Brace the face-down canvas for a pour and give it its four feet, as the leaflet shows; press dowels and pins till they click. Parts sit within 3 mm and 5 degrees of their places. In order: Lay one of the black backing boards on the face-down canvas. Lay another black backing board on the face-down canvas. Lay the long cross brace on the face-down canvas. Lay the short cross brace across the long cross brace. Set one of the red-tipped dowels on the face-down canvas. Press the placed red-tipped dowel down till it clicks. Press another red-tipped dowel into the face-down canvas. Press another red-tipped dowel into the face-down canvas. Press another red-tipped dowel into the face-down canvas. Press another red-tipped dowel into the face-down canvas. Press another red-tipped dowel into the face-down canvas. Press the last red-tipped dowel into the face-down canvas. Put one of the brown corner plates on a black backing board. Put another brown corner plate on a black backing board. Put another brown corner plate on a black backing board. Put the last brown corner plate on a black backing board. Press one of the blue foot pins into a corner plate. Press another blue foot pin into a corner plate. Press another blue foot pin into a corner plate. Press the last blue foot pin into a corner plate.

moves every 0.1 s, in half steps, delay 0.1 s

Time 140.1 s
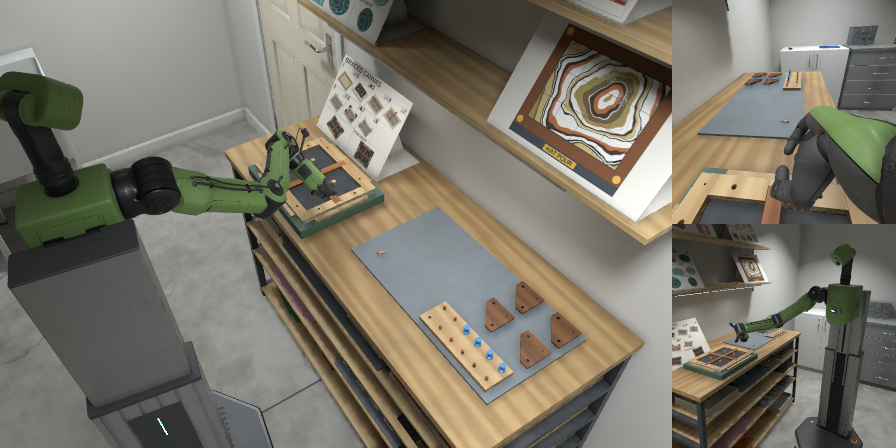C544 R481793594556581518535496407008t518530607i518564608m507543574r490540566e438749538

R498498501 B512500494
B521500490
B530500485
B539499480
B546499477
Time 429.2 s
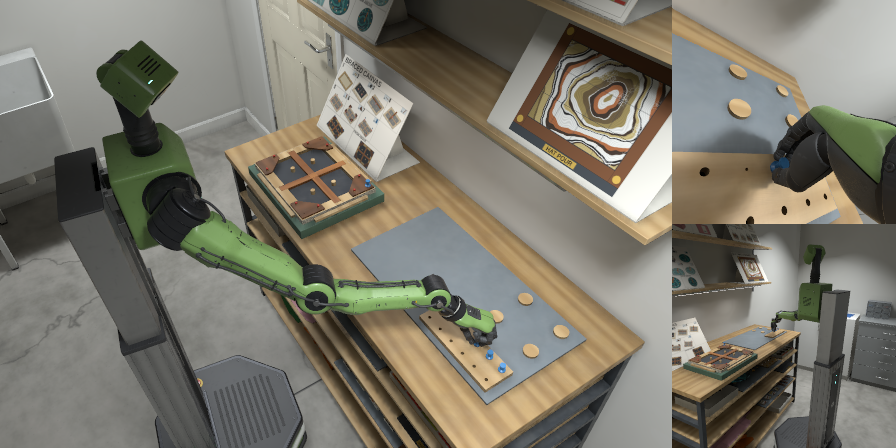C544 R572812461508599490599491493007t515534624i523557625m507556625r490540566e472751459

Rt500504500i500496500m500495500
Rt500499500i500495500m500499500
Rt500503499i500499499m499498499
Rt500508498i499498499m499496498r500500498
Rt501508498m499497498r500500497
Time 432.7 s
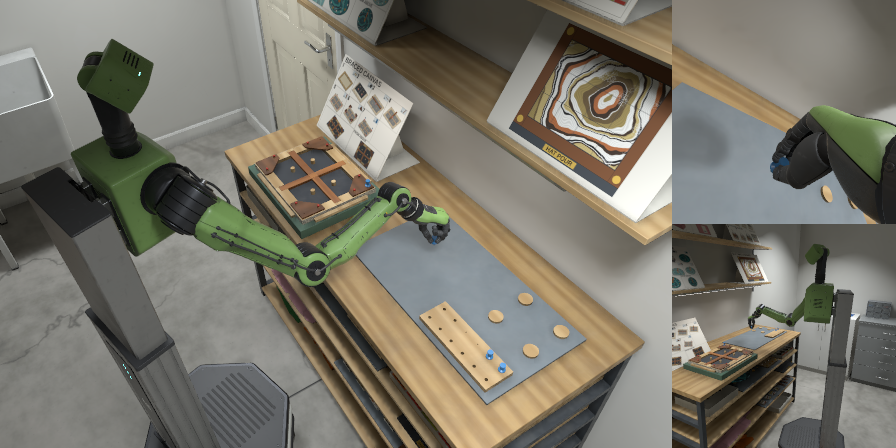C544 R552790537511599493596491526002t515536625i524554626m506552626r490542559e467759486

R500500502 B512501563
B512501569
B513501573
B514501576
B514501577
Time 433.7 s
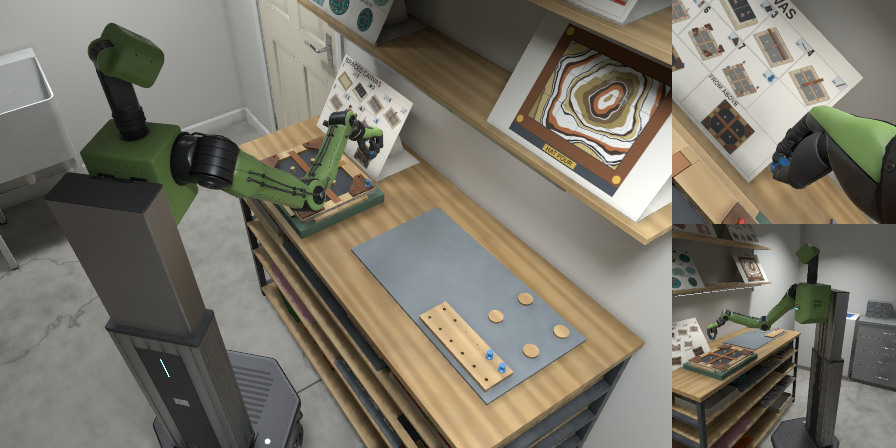C544 R511790638513599499569492571002t515536625i524554626m506552626r490542559e464759550

B508500544
R500498497 B506500534
B504500523
Rt501505498m500498499r500500501 B502500512
R503500497
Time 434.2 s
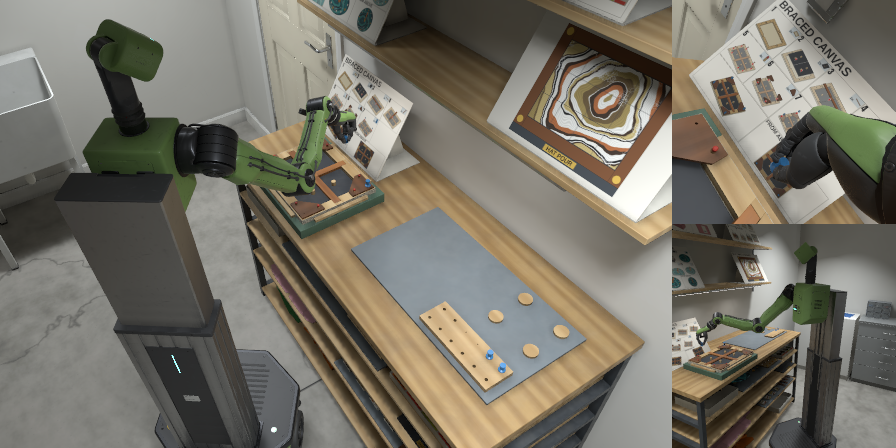C544 R492790659513599501559491580002t515536624i524554626m506552626r490542559e456759568

hold
hold
hold
hold
R474504528500488500500
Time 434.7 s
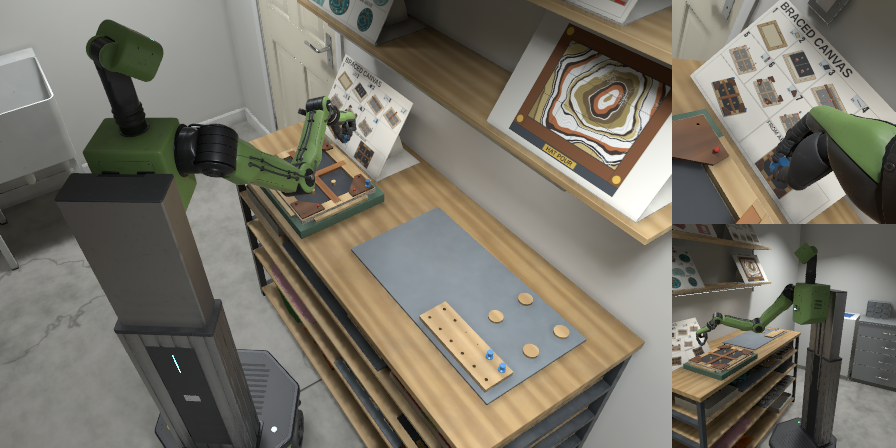C544 R492790659513599501559491580002t515536624i524554626m506552625r490542560e456759568

R452506556499476501500
R436504569499472499500
R431502569499470499500
R429500565500470497500t501506498i499496498
R433500558503474497500
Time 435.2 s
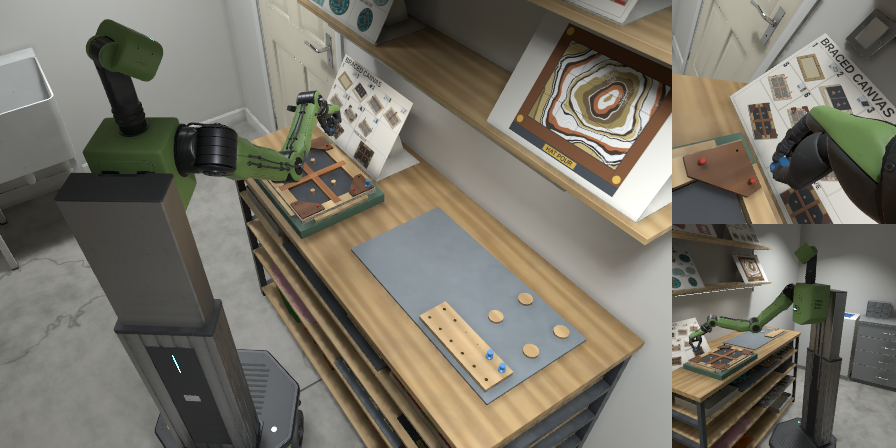C544 R476791676514599503537492593002t515536624i524554625m506552625r490542560e446754580

R453514538501482499500r500500499
R473528521501490499500i499497499
R489524508t501505499
R497508503500498500500
Rr500500501
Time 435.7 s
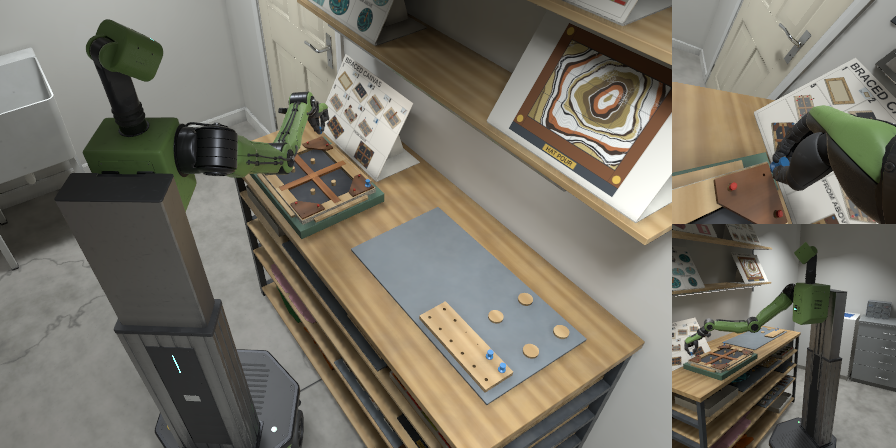C544 R470796682514599505528491596002t515536624i524554625m506552625r490542559e442752584

hold
hold
hold
R499508499
R497516497
R497516497
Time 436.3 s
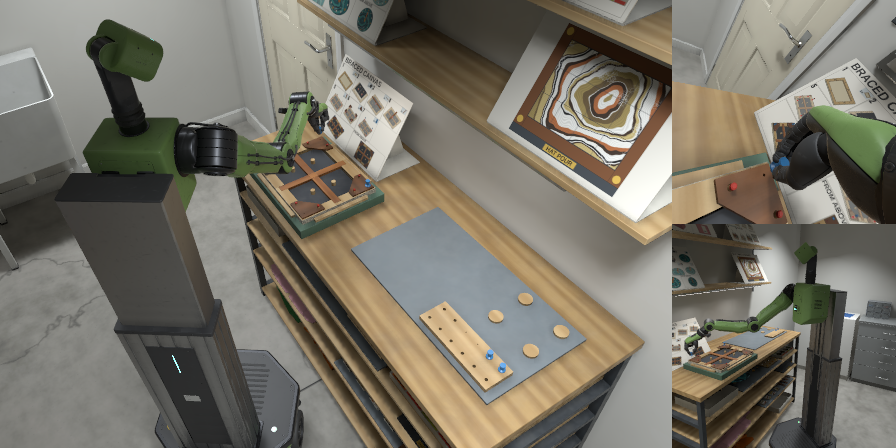C544 R469796682514599505528491596002t516536624i524554625m506552625r490542560e442752584

R499512499
R500510500
R500508500
R500506500
R500508500
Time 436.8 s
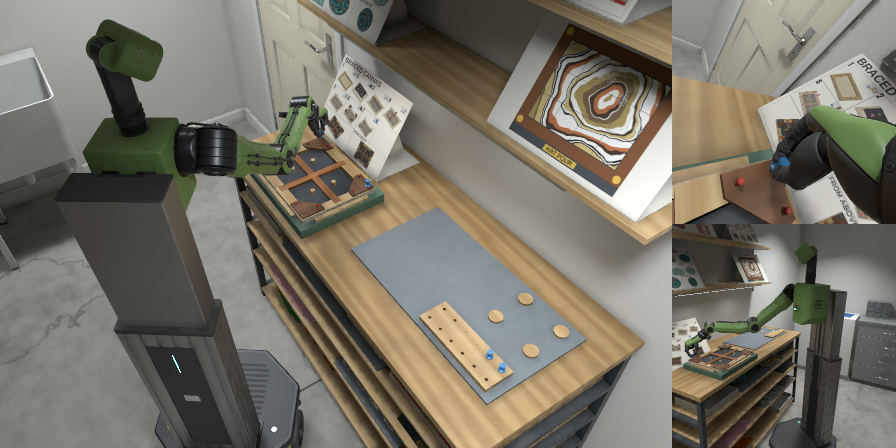C544 R469799681514599505527491596002t516536624i524554625m506552625r490542560e441753584

hold
hold
R500508500t500505499
R500514500500498500500
R499518499t500506498m500498499r500500499
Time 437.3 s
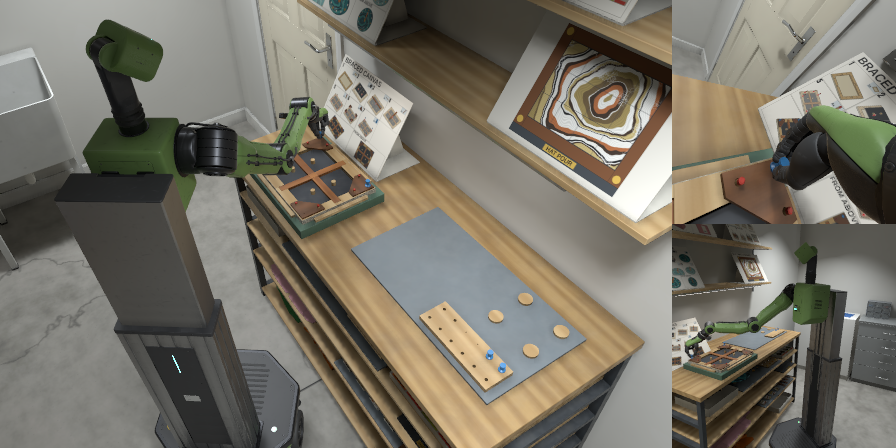C544 R469800682514599505527491596001t515536624i524554625m506552625r490542560e441752584

R499524499t500507498i499496499
R500524497r500500498
R499528496
R500532497
R499536496
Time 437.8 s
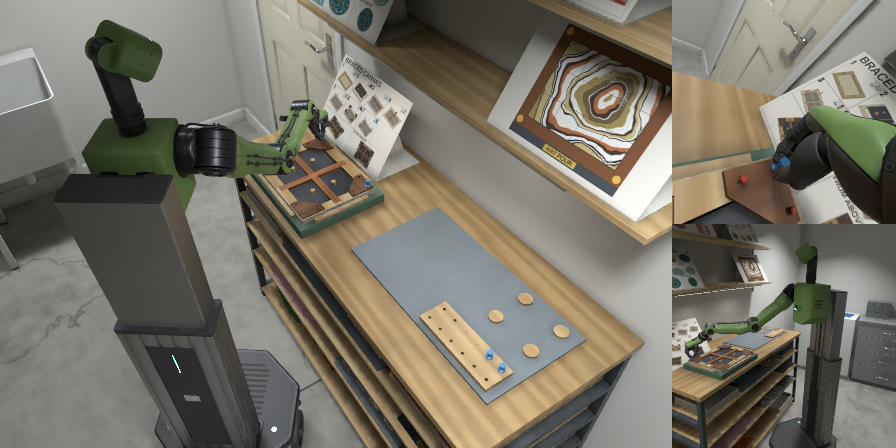C544 R470802682515599507527489596001t515536624i523553625m506552624r490542558e441752584

R500532497
Rt501507498i499498499m500497499
R500520497
R499512499
R499508499
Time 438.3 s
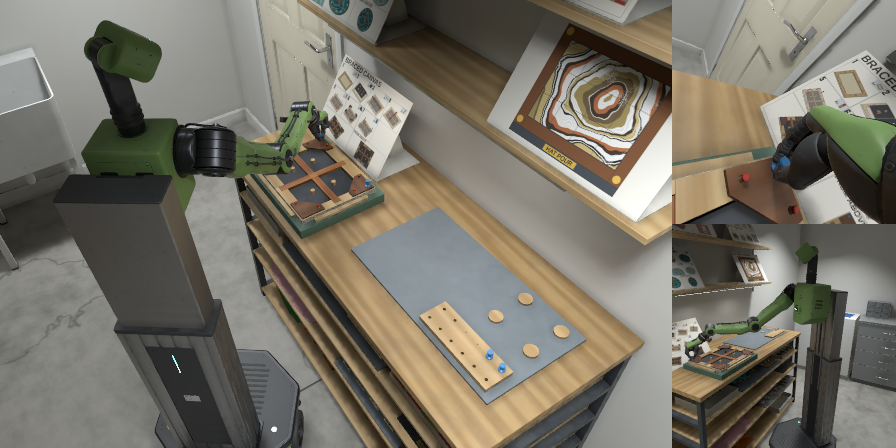C544 R469803682514599506527490596001t515536624i523554625m506552624r490542558e441752584

R499504499
R499502499
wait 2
Rt500503499i500498499m500498499
R497504500t499500500i500499500m500499500
Rt500498500i500502500m500502500
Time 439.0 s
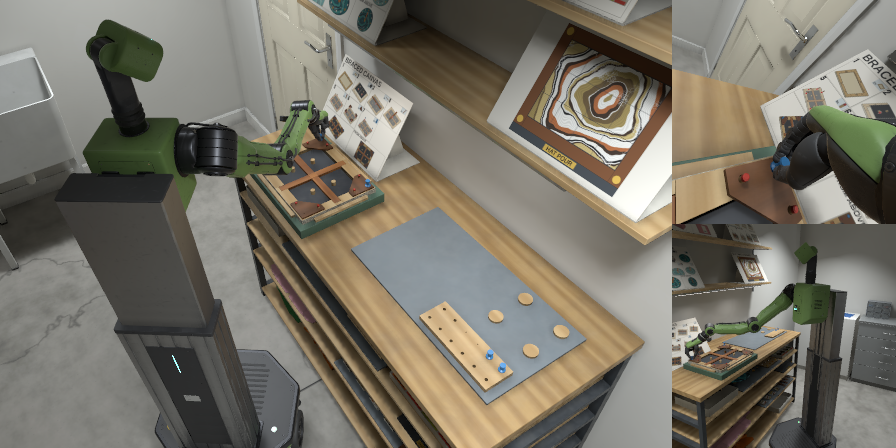C544 R469803681514599505527491596001t515537624i523554625m506552625r490542558e441753584

Rt500497500i500503500m500503500
Rt500496500i500504500m500505500
Rt500492500i500510500m500513501r500499502
Rt500486500i500512500m500518501r500499505
Rt501485501i500509500m500513501r500499506
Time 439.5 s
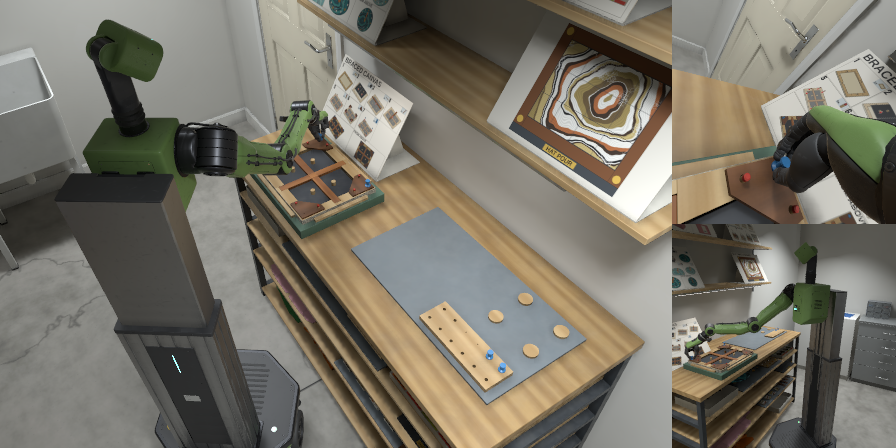C544 R469803681514599505527491596014t515532623i524562625m506561625r490541559e441753584

Rt501486500m500505500r500499505
Rt501490501m500499500r500499503
R501498499r500500502
R501490499
R504478499
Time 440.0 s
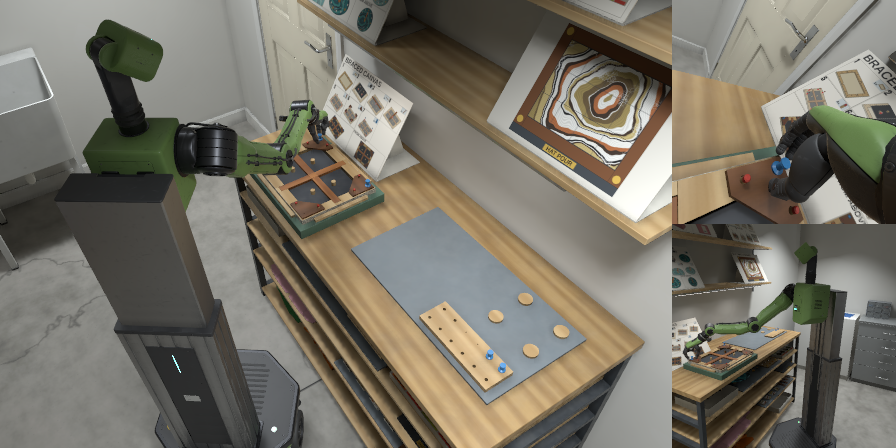C544 R469803681514599505527491596034t515519624i524568625m506569625r490540565e441753584

R506466497500502500500t500505500
R517468489500506500500t500508500
R540478475500514500500t500508500
R558488462500522503500
R569492454501526504500
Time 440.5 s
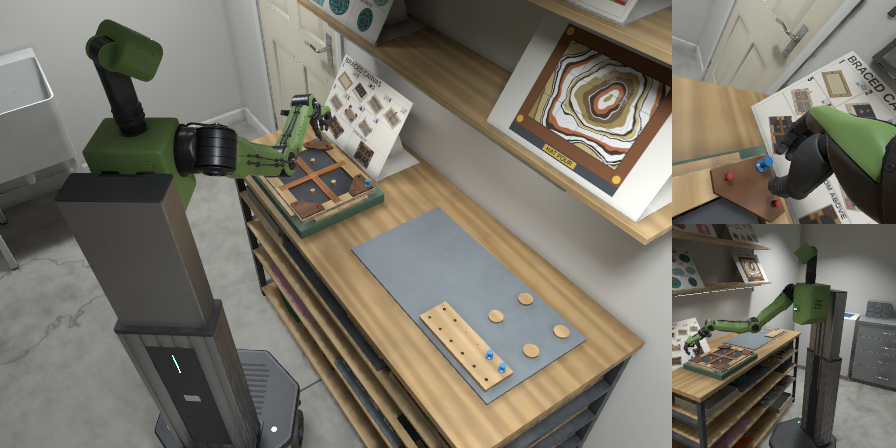C544 R475796677514599504534491594029t516524624i524568625m506568625r490540566e446755580

R571492449501526501500
R565488449501526501500
R550490462501520501500
R524496482500510500500
hold
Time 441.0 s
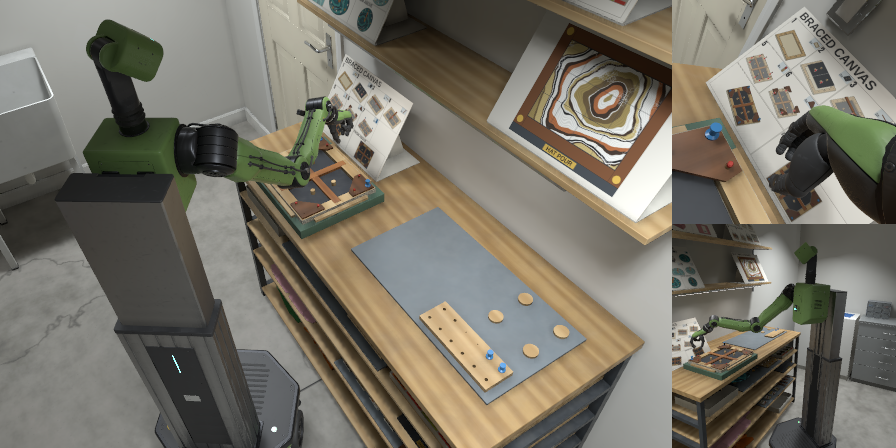C544 R491794666513599503554491584028t516525624i524568625m506568625r490540566e454757573

hold
hold
B497500494
B492500483
R500498497 B486500470
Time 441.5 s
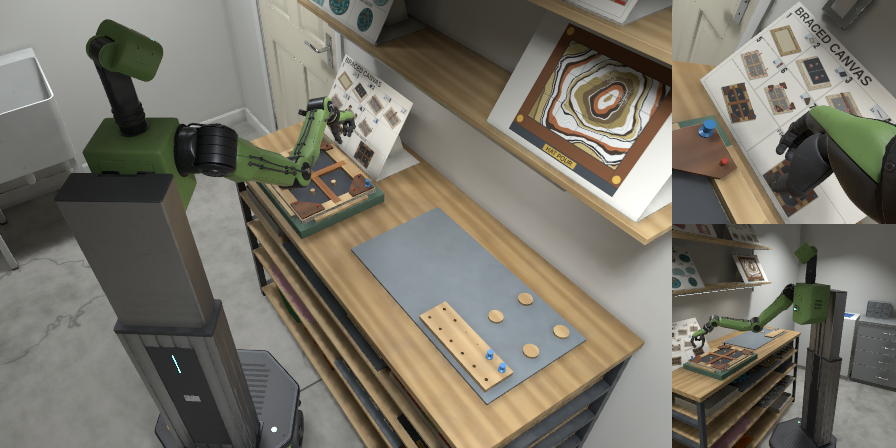C544 R492794665513599502554491584028t516525624i524568625m506568625r490540566e454757572

R501496493 B480501458
B475501447
R501498496 B471502439
B468502433
B466502428
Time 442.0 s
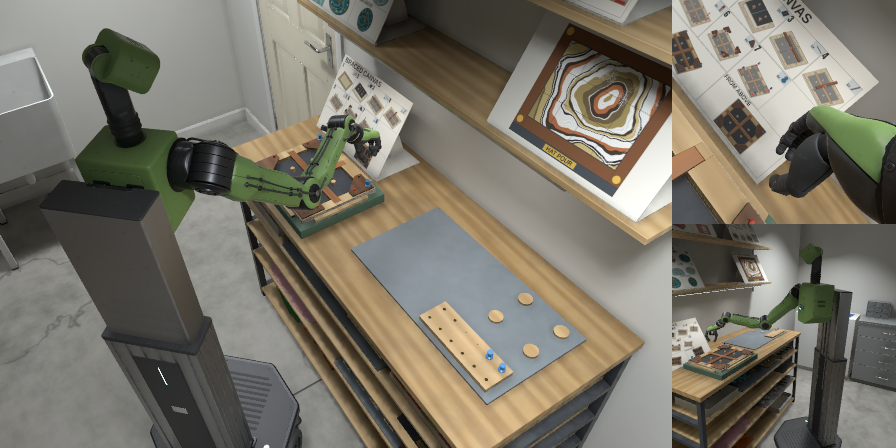C544 R518794625513599499570491571028t516525624i524568625m506568625r490540566e463757537

R498498499 B465503425
B464503424
B464503427
B466502430
B469502435
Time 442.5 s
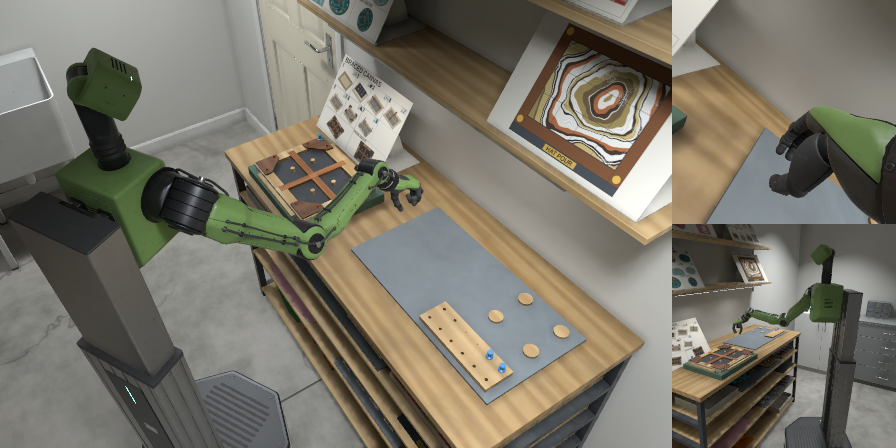C544 R539794566513599496586491551028t516525624i524568625m506568625r490540566e464757500

B472502442
B476502450
R500500502 B481501461
B487501473
B493501484
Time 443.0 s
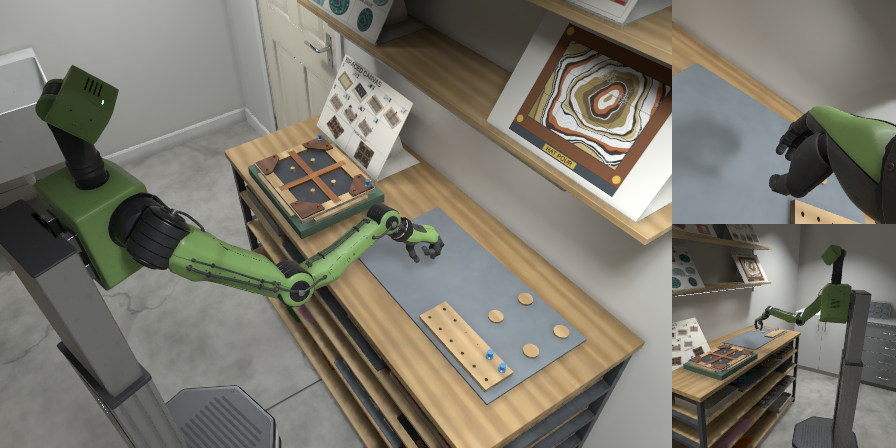C544 R544793516512599494594491532028t516525624i524568625m506568625r490540566e457757467

R501502506 B499501492
B508500487
B518500471
R504502498 B528499454
R504504498 B536499441
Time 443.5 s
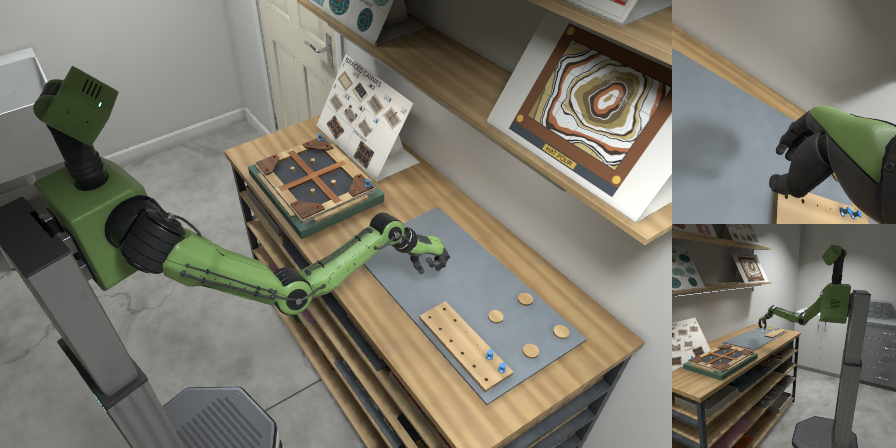C544 R547793506511599493596491526028t516525624i524568625m506568625r490540566e458757463

R504504498 B542498433
B544497428
B543497428
B541497435
B536498444
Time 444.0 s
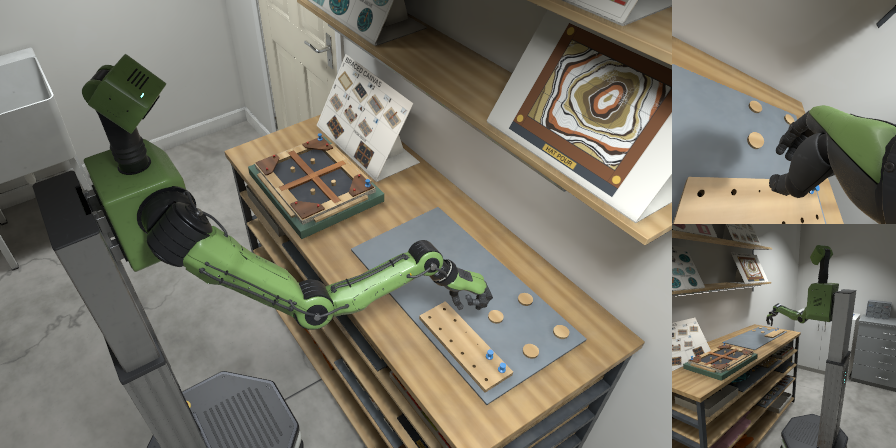C544 R571794468509599490600491500028t516525624i524568625m506568625r490540566e474757449

B527499456
B517499471
B508499487
R494494502
hold
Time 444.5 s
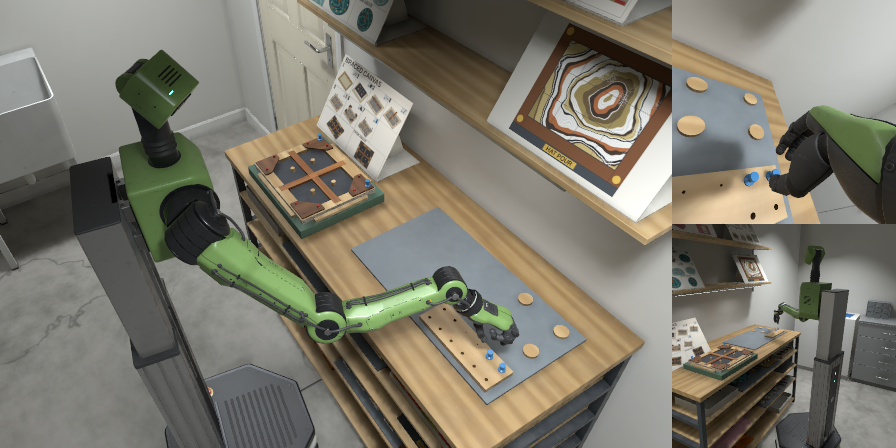C544 R577794449508599489599491488028t516525624i524568625m506568625r490540566e477757443

hold
hold
hold
hold
hold
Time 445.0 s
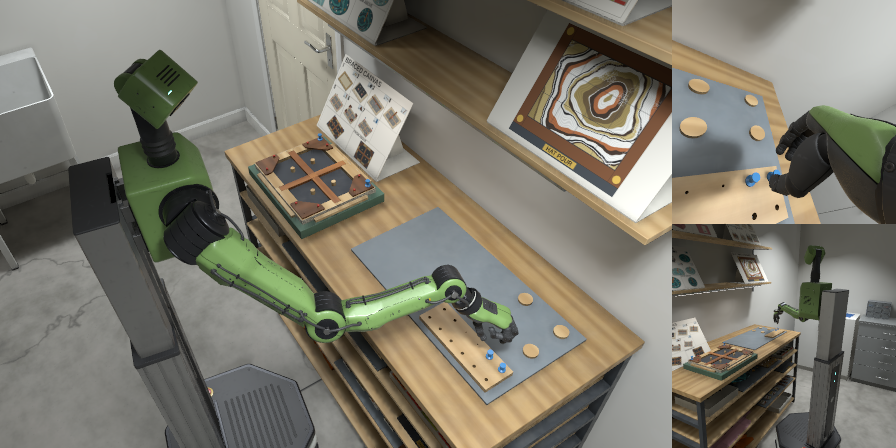C544 R577794451508599490599491488028t516525624i524568625m506568625r490540566e477757443

R501522504500498500500 B500500500
R504548505500496500500
R504558505500494500500
R501554504
R498544501500496500500
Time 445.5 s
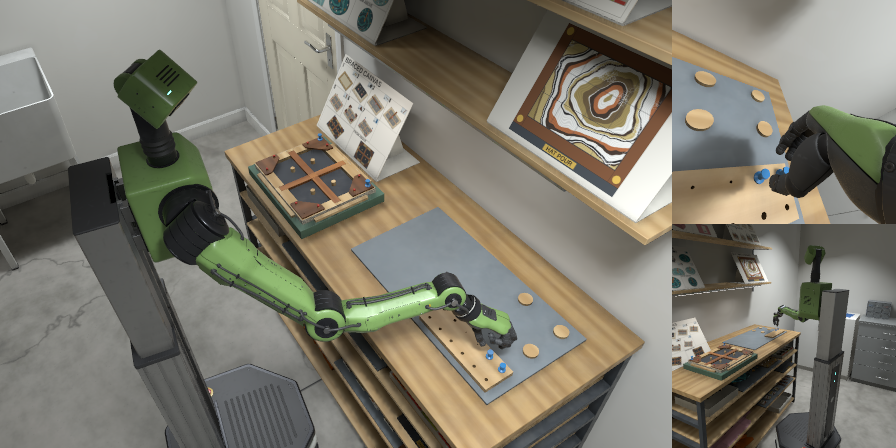C544 R578802451508599490599491491028t516525624i524568625m506568625r490540566e477757445

R497534499
R500524500
R500518500
R498512501500498500500
R498510501
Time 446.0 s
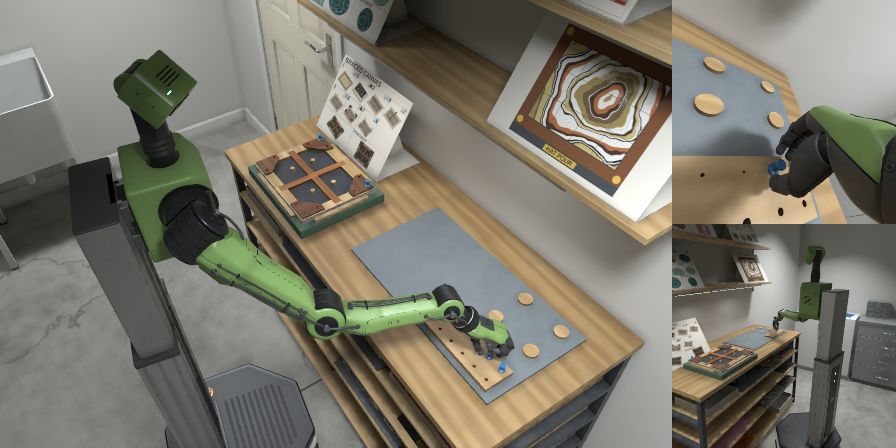C544 R578811451508599490599491493028t516525624i524568625m506568625r490540566e477758446

hold
hold
hold
R501500502
R503500501
hold
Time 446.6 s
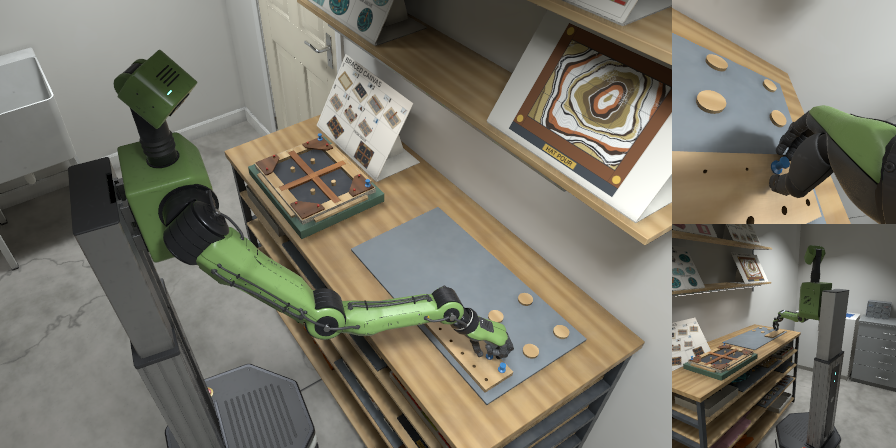C544 R578812452508599490599491494028t516525624i524568625m506568625r490540566e477757446

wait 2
Rt499505500i500495500m500495500
hold
Ri500495500m500495500
Rt500504500i500495500m500495500
Rt500504500i500495500m500495500
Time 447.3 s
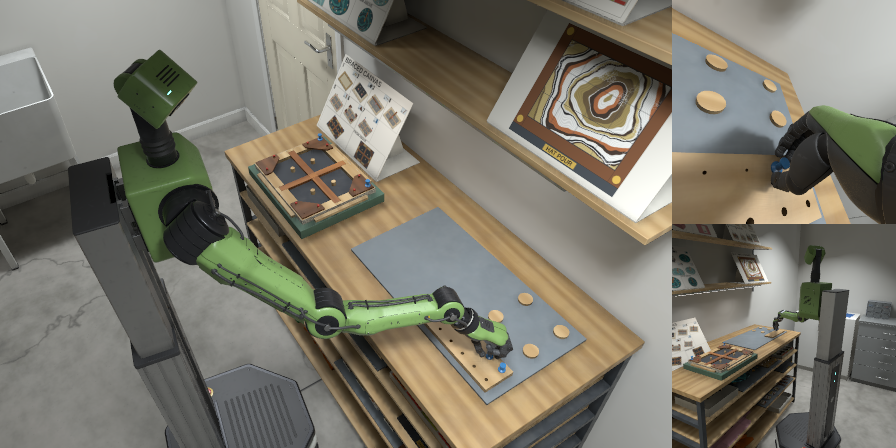C544 R578812452508599490599491494019t515529624i524563625m506564625r490540566e477757446

Rt500505500i500495500m500495500
Rt500505500i500495500m500495500
Rt500505500i500495500m500495500
Rt500505500i500494500m500495500
Rt500505500i500494500m500495500
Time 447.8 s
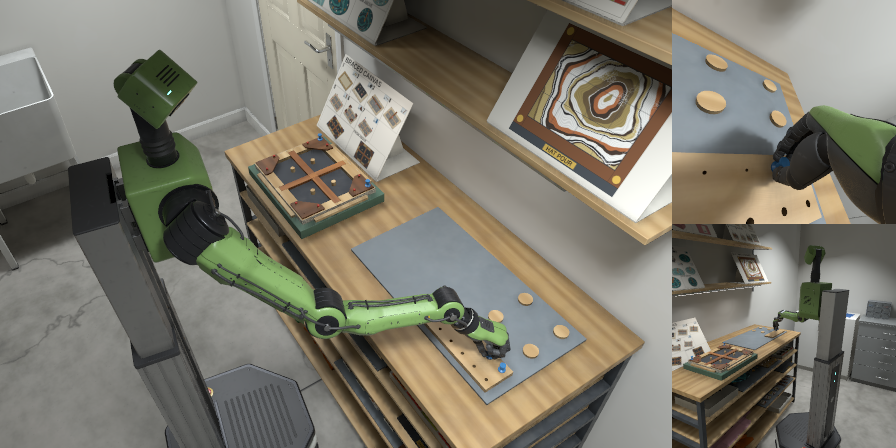C544 R578812452508599490599491494005t515536625i524556626m506556625r490540566e477757446

Rt500503499i500498499m500499499
Rt501508497i499497498m500497498r500500499
R500496500t501509497r500500497
R500486500t501509497i499496498m500495498
R500472500499500498500r500500497
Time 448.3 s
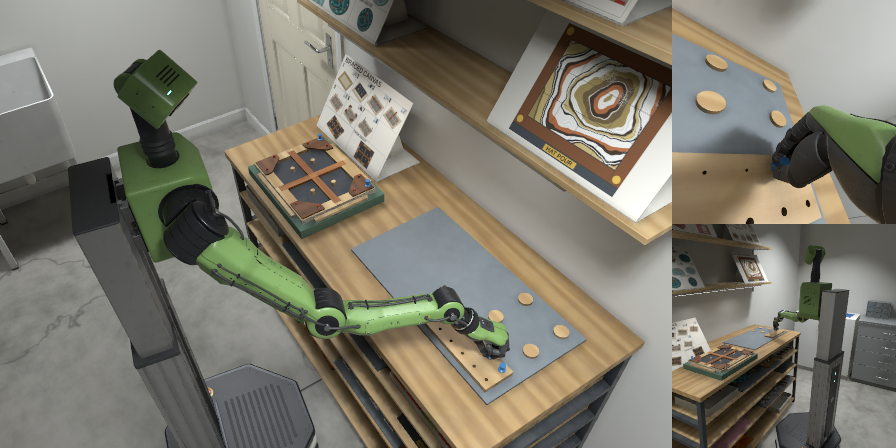C544 R578811452508599490599491494001t515538624i524554625m506555625r490540564e477757446

R500462500497500499500r500500497
R499452511498498501500
R499444528498496501500r500500497
R500446551500490500500
R500456574500486500500
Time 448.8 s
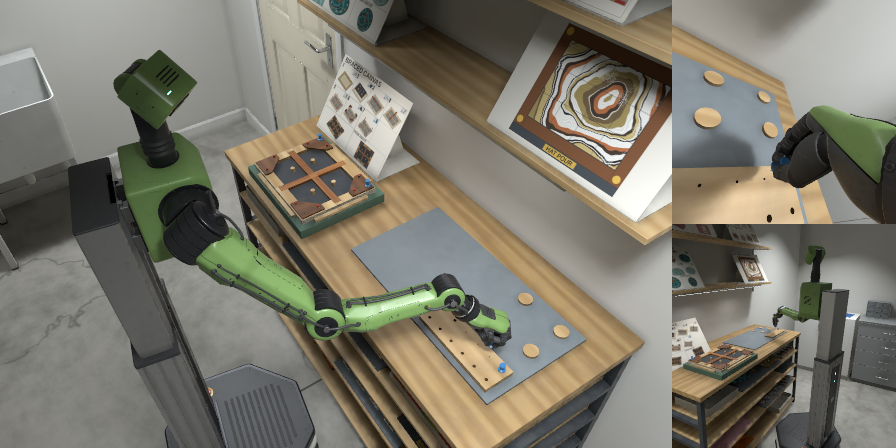C544 R578799455509599489599491496001t515538624i524553625m507555625r490541560e477758447

R499462585503482501500t501508498r500501499
R499464583503482501500
R496472563503486501500
R498486530r500501499
hold
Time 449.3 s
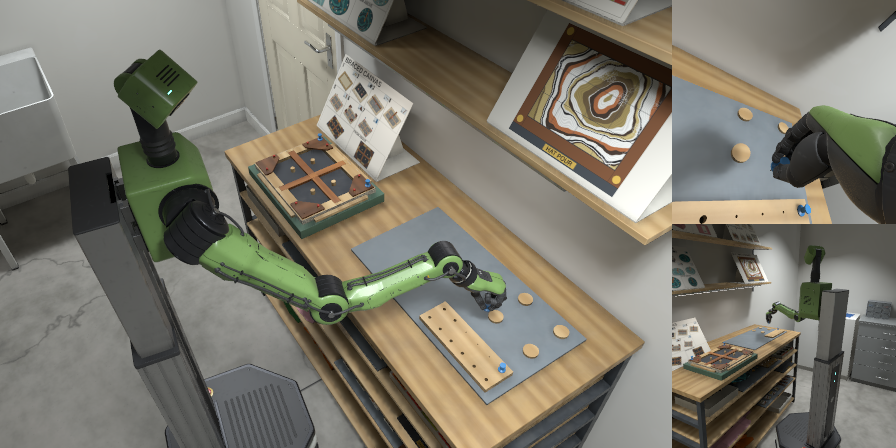C544 R578790474510599491599491510001t515538625i524553625m507555626r490541558e479756456

hold
hold
B500500501
B499500506
B497500514
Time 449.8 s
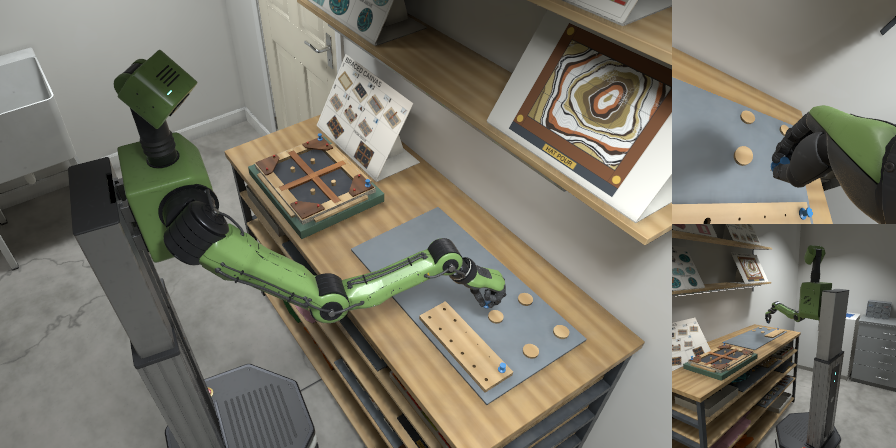C544 R578790475510599492599491510001t515538625i524553625m507555626r490542557e479756456

B496500522
R499498503 B495500529
B493500535
B492500542
B491500548
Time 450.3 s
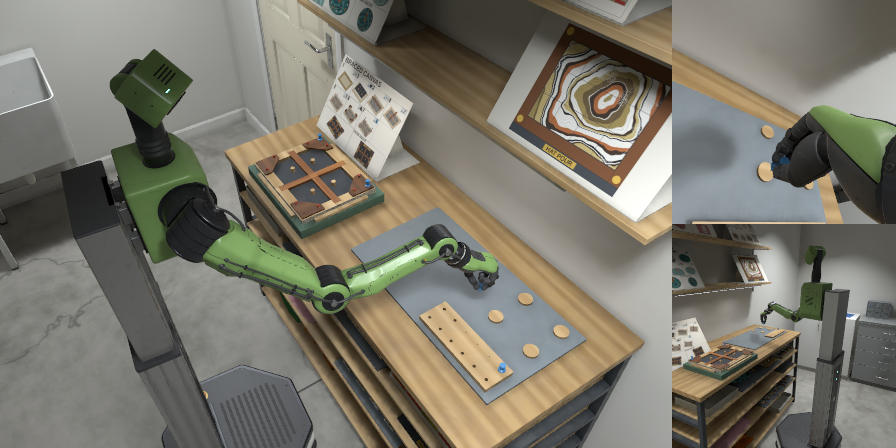C544 R576790491510599493598491519001t515538625i524553625m507555626r490542557e479756464

R500500500 B490500553
R500500502 B489499559
B488499564
B487499568
B486499571
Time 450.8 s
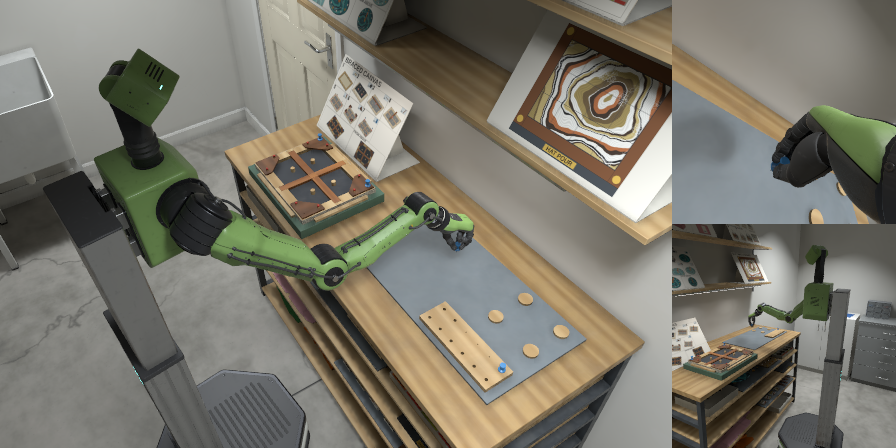C544 R566790529511599495592491539001t515538625i524553625m507555626r490542557e477756482

R498498500 B486499575
Rt502509497i499496499m499494497 B485499578
B485499581
B485499582
B484499583
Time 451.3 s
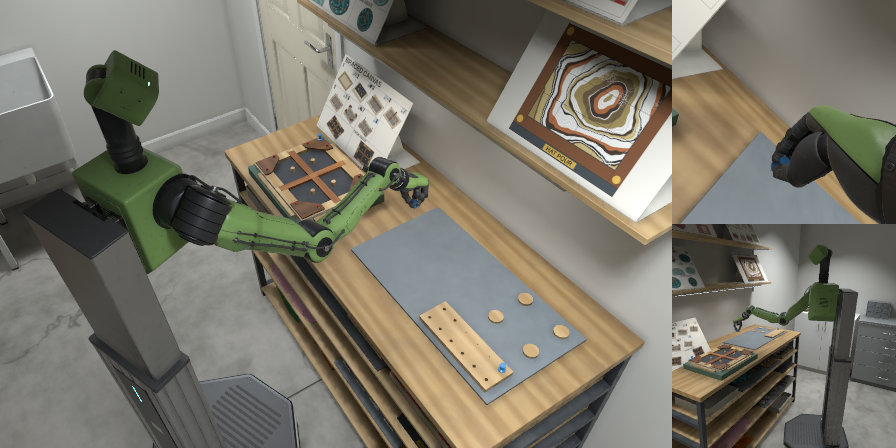C544 R536790580512599499574491566001t516538624i525554626m506554625r490542557e465756509

B484499583
B484499583
Rt501508498m500496499 B485499582
R499500502 B485499581
B485499578
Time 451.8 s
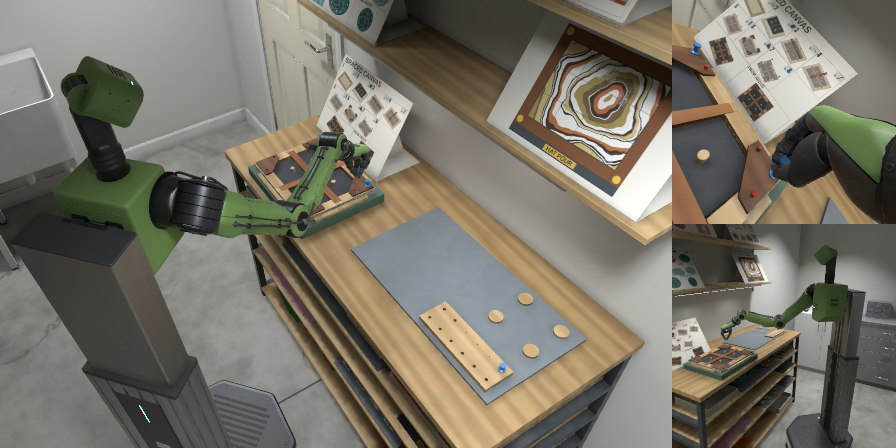C544 R497790615512599503553491585000t516538624i525554626m506553625r490542557e451756525

B486499575
B487499572
R500500500 B487499568
B488499563
R502500499 B489499557
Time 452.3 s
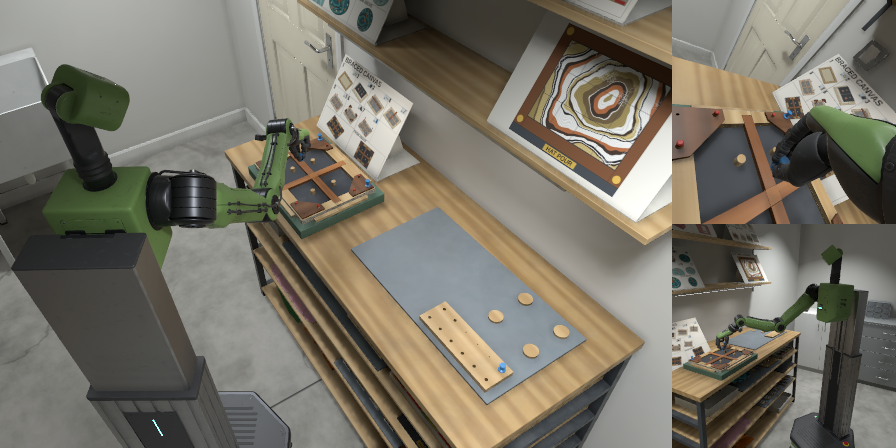C544 R450790637511599506526491596001t516538625i525554626m506553626r490542557e431756539

B490499552
B491499546
B492499540
R500500500 B493499534
B495499527
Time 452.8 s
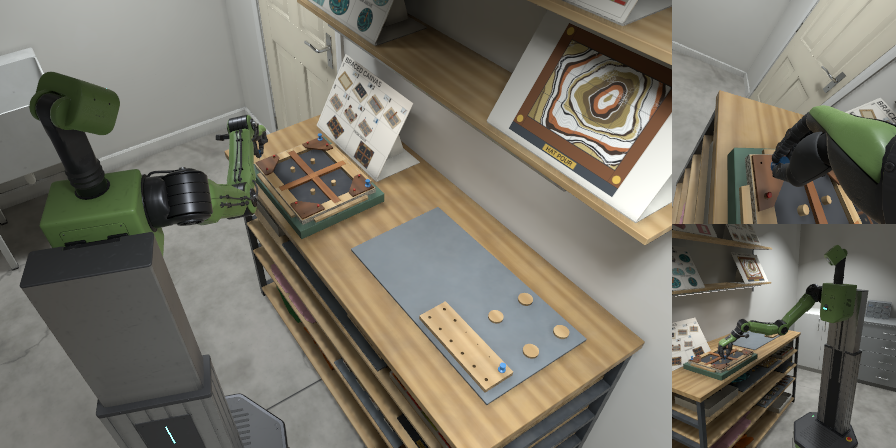C544 R415790644510599508508491599001t516538625i525554626m506553626r490542557e416756544

R502500499 B497499520
B498499513
Rt500508497i498495498m500496498
R500500500
hold
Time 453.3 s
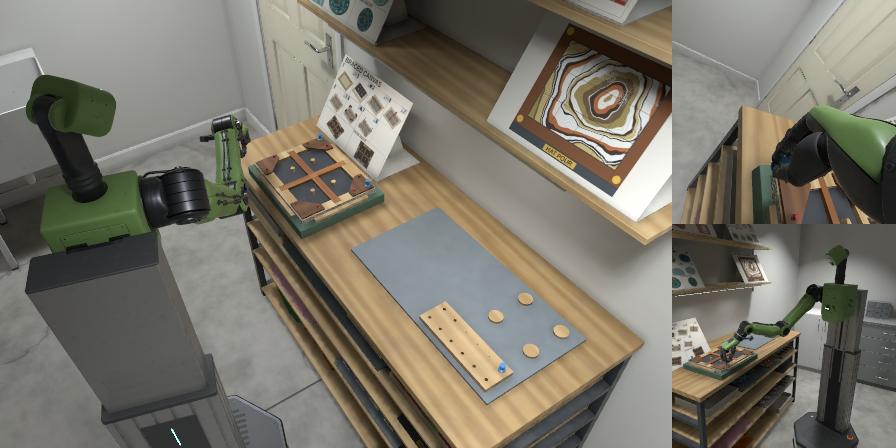C544 R403790645509599509501491600001t516538625i524554626m506553625r490542557e411756545

R500500500
hold
hold
R526500512499504498500 B500500500
R550502525500506496500
R558506528500506496500
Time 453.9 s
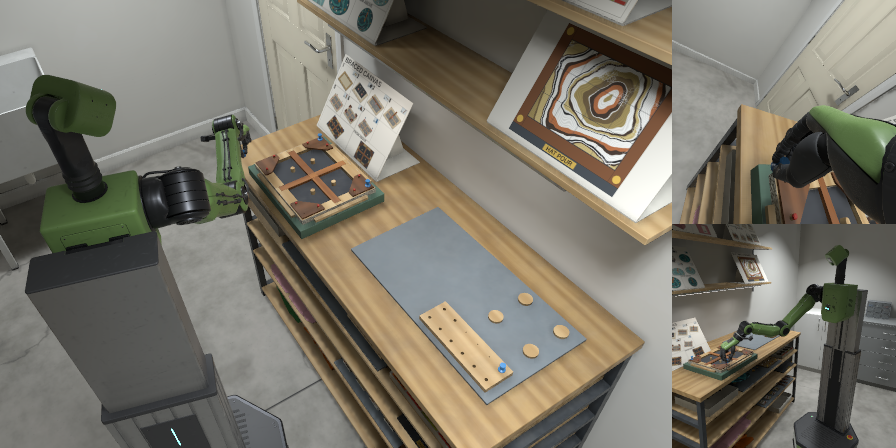C544 R406790646510599508502491600001t516538624i524554625m506553625r490542557e412755546

R552512522500506496500
R533520513
R515526504
R504518500
hold
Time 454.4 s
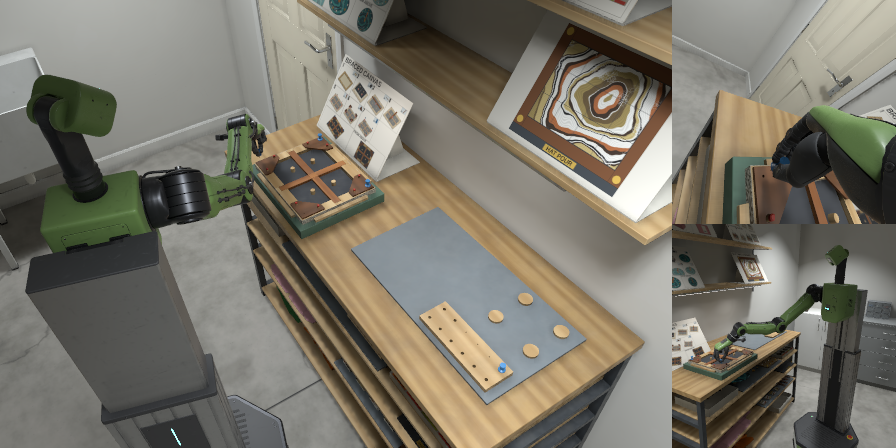C544 R417795651513599508506491599001t516538624i524554625m506553625r490542557e415750550

Rt499508498
hold
hold
hold
R502506499
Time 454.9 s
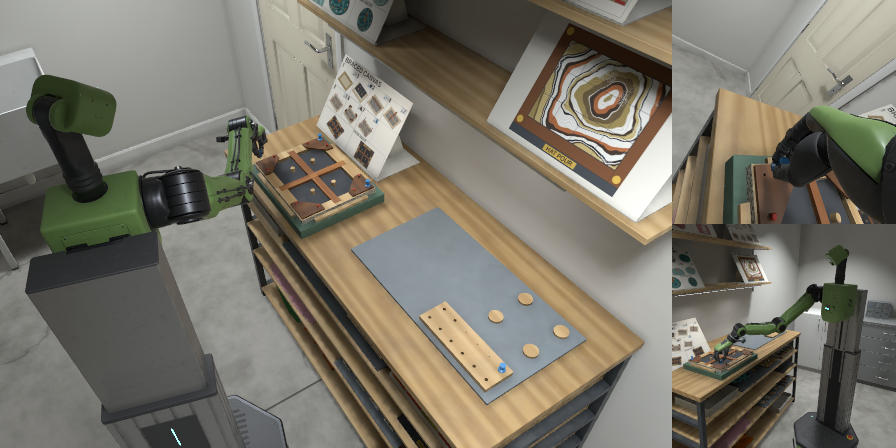C544 R417795651513599508506491599001t515538625i524553625m506553625r490542557e415750550

R501514497
R501516497
R500512500
R498510501
R498508501
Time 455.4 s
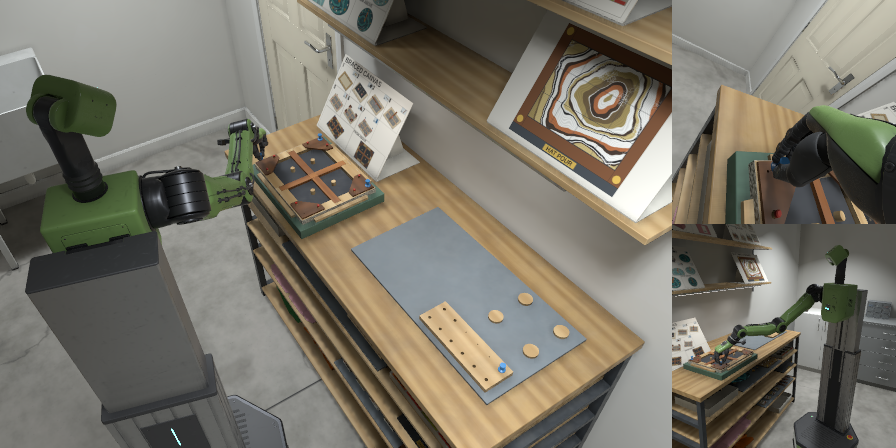C544 R417799651513599508506491599001t515538625i524553625m506553625r490542557e415751550

R500506500
R500506500
hold
hold
R500504500
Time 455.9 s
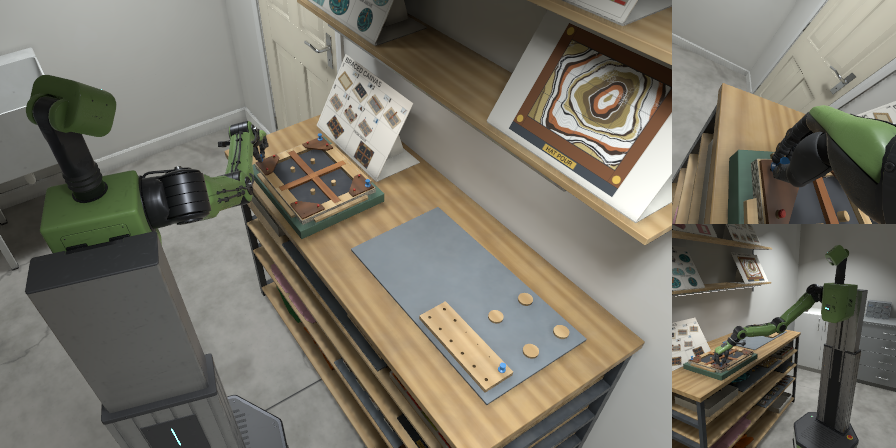C544 R417800651513599508506491599001t515538625i524553625m506553625r490542557e415751550

R500508500500498500500
hold
hold
R500498500
R500490500
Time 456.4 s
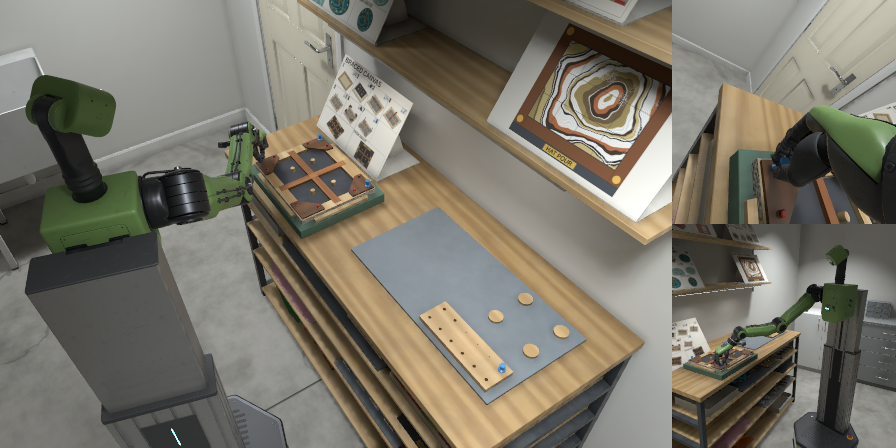C544 R417800651513599508505491599001t515538625i524553625m506553625r490542557e415751550

R500486500500502500500
R500486500
hold
hold
R500500500
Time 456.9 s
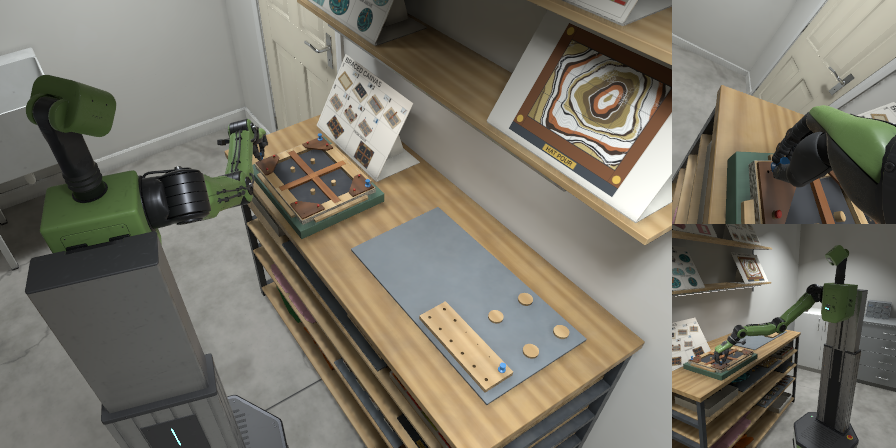C544 R417798651513599508506491599001t515537625i524553625m506553625r490542557e415751550

hold
Rt501509497i499497499
R497502499
R497506499
R497508499
R499506498
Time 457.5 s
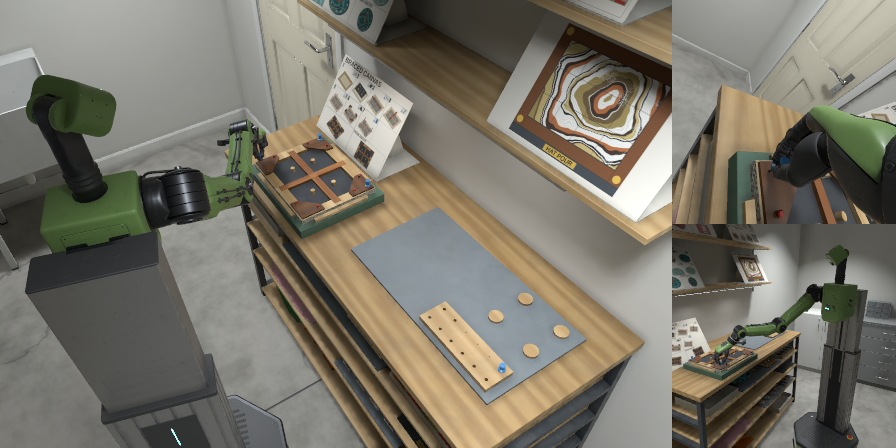C544 R417799651513599508506491599001t515538624i524554625m506553625r490542557e415751549

R500506500500500500500
R500506500
hold
hold
hold
R497506499
